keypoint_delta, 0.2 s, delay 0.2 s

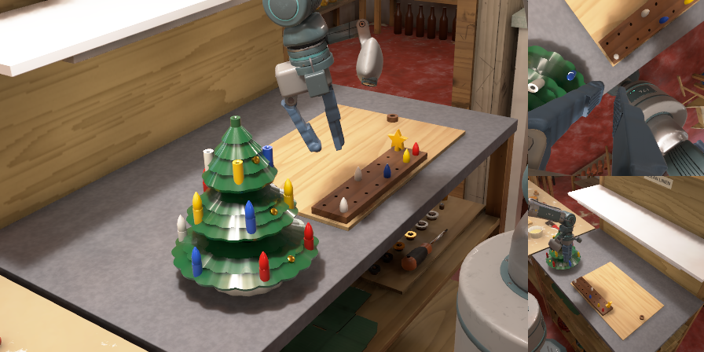R 86 505 1127, 23 97 -2, 97 -23 1, 20. Camera 690, -3 45 89, 100 6 0

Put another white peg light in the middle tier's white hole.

R531556595510498500499499486
